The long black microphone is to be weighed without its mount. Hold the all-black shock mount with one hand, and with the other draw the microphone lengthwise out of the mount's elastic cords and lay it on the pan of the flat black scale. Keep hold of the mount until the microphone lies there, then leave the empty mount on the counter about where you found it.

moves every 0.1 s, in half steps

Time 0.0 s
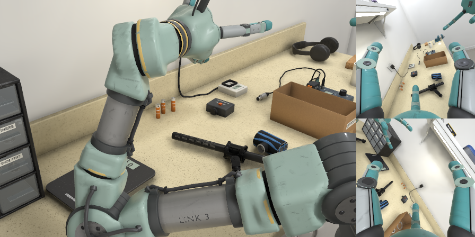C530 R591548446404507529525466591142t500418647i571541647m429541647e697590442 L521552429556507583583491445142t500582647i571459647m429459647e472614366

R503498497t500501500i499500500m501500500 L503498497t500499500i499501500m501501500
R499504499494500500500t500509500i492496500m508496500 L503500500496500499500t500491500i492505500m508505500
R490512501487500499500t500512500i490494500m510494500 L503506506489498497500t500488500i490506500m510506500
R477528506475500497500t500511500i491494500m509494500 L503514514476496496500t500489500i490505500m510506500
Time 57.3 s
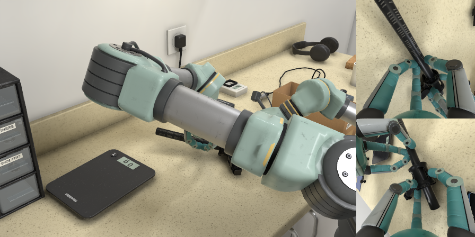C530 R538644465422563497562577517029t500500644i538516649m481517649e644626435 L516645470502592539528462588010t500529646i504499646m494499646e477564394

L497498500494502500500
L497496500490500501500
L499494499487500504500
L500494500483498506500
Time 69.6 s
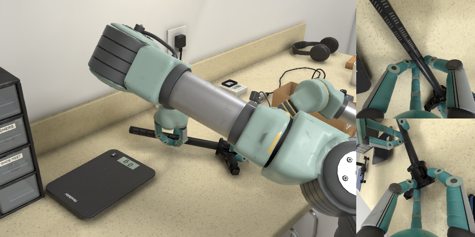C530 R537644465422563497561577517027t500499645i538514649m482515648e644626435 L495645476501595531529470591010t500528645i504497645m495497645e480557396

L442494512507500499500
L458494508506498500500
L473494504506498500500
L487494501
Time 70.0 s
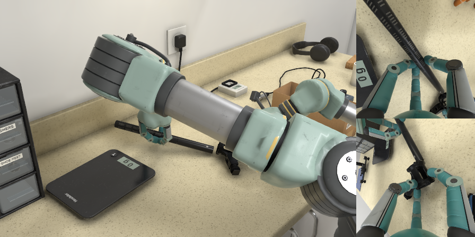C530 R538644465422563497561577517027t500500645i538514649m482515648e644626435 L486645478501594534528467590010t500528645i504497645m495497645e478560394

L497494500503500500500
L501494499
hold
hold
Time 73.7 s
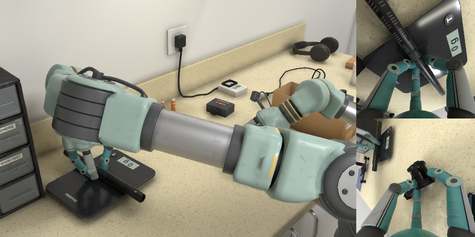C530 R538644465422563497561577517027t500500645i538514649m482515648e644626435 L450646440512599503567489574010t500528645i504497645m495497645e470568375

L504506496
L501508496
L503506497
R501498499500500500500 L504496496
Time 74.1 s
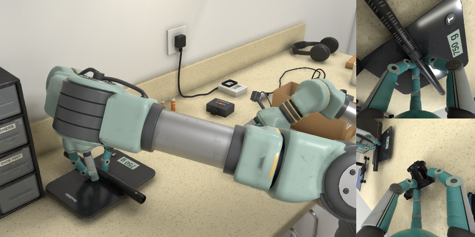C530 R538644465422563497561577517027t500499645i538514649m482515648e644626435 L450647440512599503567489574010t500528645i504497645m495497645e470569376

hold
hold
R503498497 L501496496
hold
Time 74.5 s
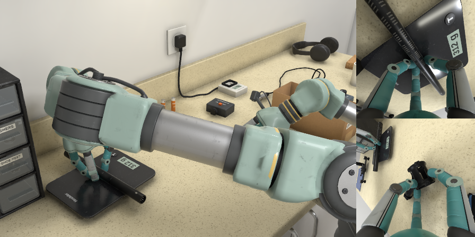C530 R538644465422563497561577517027t500500645i538515649m482516648e644626435 L450647440512599503567489574010t500528645i504497645m495497645e470569375

R503498497
Lt500513500i503499499m497498499
Lt500517500i509495501m492495501
Lt500517499
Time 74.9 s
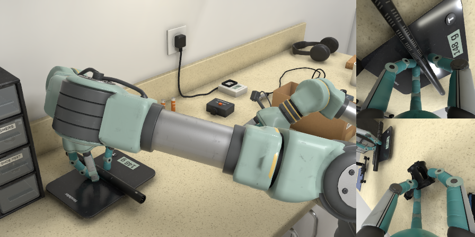C530 R538644465422563497561577517028t500501644i538515649m482516648e644626435 L450647440512599503567489574024t500541645i508496645m491495645e470569375

Lt500511500i507495502
Lt500498500i510494503m495496502
Lt500493501i511493504m495496502
Lt500492501i513492505m495496503
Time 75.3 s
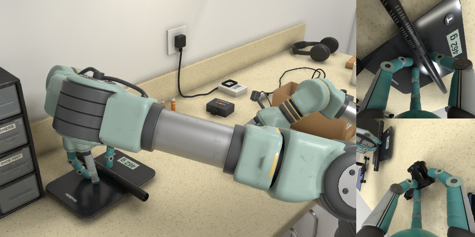C530 R538644465422563497561577517028t500500644i538515649m482516648e644626435 L450647440512599503567489574033t500543645i513492646m486492647e470569375

hold
Li508495504m499499501
Li505497504m502502500
Li502499503m505504498
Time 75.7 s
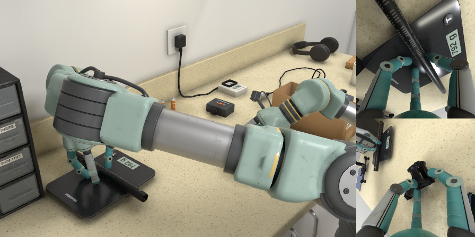C530 R538644465422563497561577517028t500500644i538515649m482516648e644626435 L450646440512599503567489574033t500538646i515491647m484491648e470568375

Li500500502m505504497
Li500501501m502502498
Li499501501m499500500
Li500501500
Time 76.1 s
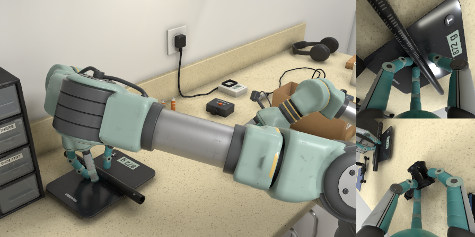C530 R538644465422563497561577517028t500501644i538515649m482516648e644626435 L450646440512599504567490574029t500538646i513492648m487493646e470568376

Li500501499
Li501500498
Li501499498m500499500
Li502498499
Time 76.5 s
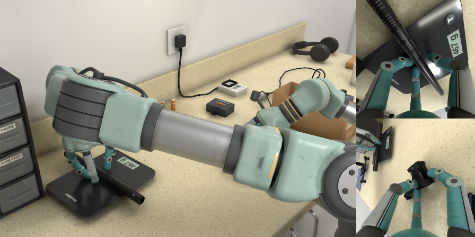C530 R538644465422563497561577517028t500501644i538515649m482516648e644626435 L450647440512599503567489574029t500538646i513493645m487493646e470569375

Li502498501
L501490493i501499502m499499501
L499480490i500499503m498499501
L500460489i499500503
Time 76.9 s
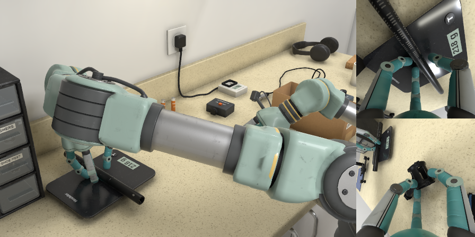C530 R538644465422563497561577517028t500500645i538515649m482516648e644626435 L450645440512599503566489574031t500538646i514491647m486492647e470568375

L506442489t500501500i499501501m499500500
L518440485t500502500i499501499m500501499
L518460485m501501500
Lt500502501
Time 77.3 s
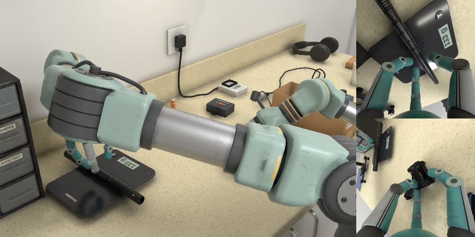C530 R538644465422563497561577517028t500500644i538515649m482516648e644626435 L452637438512599504567489574031t500540646i513492647m486492647e470565371

hold
hold
Rt500507495i485495497m504497499 L509484492t500492500i515491500m485491500
Rt500502499i496499500m501499500 L518470485t500500499i522487500m478487500
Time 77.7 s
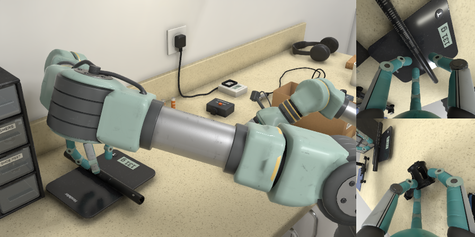C530 R538644465422563497561577517028t500500644i538515649m482516648e644626435 L452637438512599503566489574039t500537647i519489647m480489647e470564371

Rt500499500i501500500m499501500 L533452473t500506500i524486500m476486500
R503496497t500498500i502501500m498502500 L547444462
Rt500497499i502502499m497502499 L564446448m492495499
Rt500495499i502503499m496502499 L575454440
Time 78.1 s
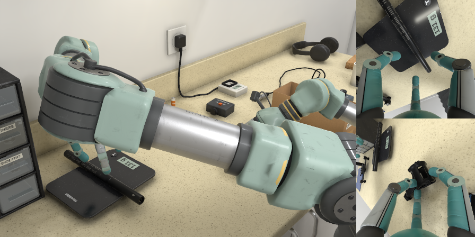C530 R538644465422563497562577517034t500497645i541517649m480517648e644626435 L460628432512599504567489574074t500545647i539477647m461478647e471559363

Rt500477500i506508498m489503499 L578462437
Rt500465500i511512498m484505499 L574466441
Rt500465501i515514498m480508499 L558474454
Rt500473501i514511499m481508499 L543482466
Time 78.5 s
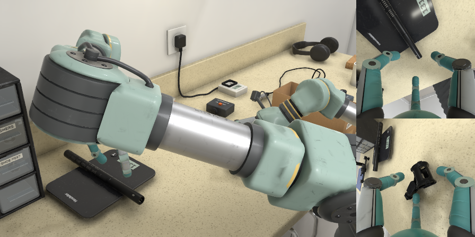C530 R538644465422563497561577517081t500460646i553530647m462523647e644626435 L472623422512599504567489574075t500545647i539477647m461477646e473552352

Rt500486501i507506499m489505499 L524490482
R501498499i500501500m497501500
Ri496498500m502498500
Ri495497500
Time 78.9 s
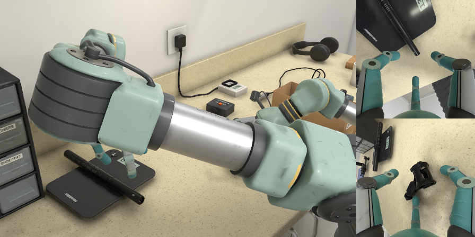C530 R538644465422563497561577517093t500451646i555532646m456525647e644626435 L474622421512599503567489574075t500545647i539477647m460477646e474550350

Ri494497500
Ri494497500
Ri494496500
Ri494496500
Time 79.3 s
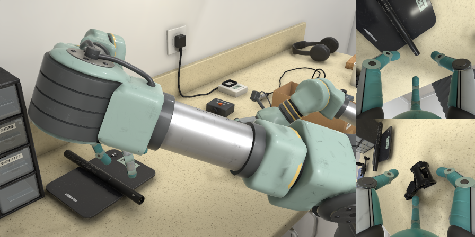C530 R538644465422563497561577517087t500451646i548528646m457525646e644626435 L474622421512599503567489574075t500545647i539477647m460477646e474550350

Ri494496500
Ri495497500
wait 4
L501496499
hold
hold
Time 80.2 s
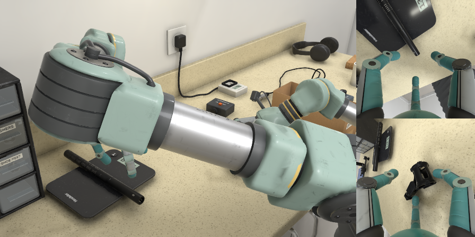C530 R538644465422563497561577517083t500451646i543524646m457525646e644626435 L474622421512599503567489574075t500545647i539477647m460477646e474550350

hold
R503484497
R506470497
R510450499
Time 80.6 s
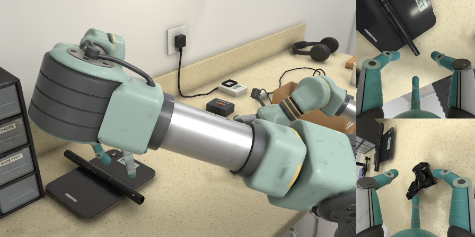C530 R538641465422563497561577517083t500451646i543524646m457525646e644625436 L474622421512599503567489574075t500545647i539477647m460477646e474550350

R514440497
R517424494
R523414489
R531406478
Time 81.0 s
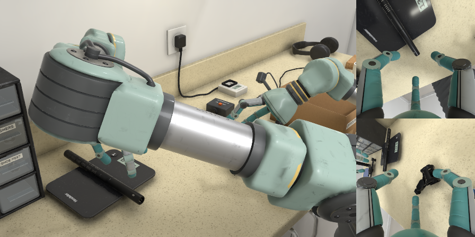C530 R541629464422563497561577517083t500451646i543524646m457525646e646619439 L474622421512599503567489574075t500545647i539477647m460477646e474550350

R538408465e527464519
R540416458e527470516
R538428456e523478511
R530446462e518480510
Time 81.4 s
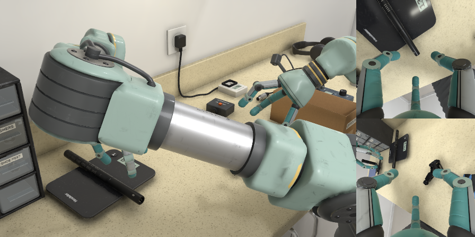C530 R547615458422563497561577517083t500451646i543524646m457525646e652613442 L474622421512599503567489574075t500545647i539477647m460477646e474550350

R523460472
R511478483
hold
hold
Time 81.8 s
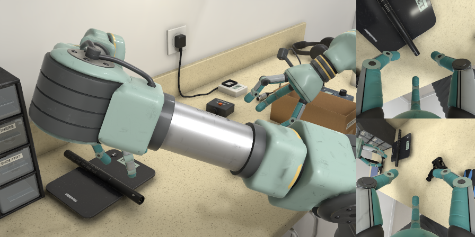C530 R549612455422563497561577517083t500451646i543524646m457525646e654611443 L474622421512599503567489574075t500545647i539477647m460477646e474551350

hold
hold
hold
hold
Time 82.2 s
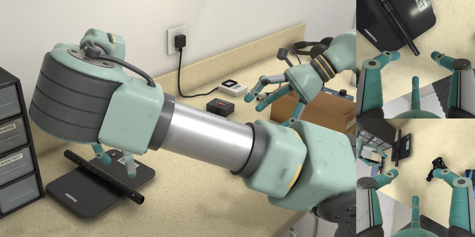C530 R549612455422563497561577517083t500451646i543524646m457525646e654611443 L474622421512599503567489574075t500545647i539477647m460477646e474551350

hold
hold
hold
hold
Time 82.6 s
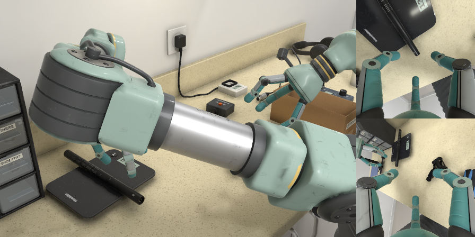C530 R549612455422563497561577517083t500451646i543524646m457525646e654611443 L474622421512599503567489574075t500545647i539477647m460477646e474551350

done
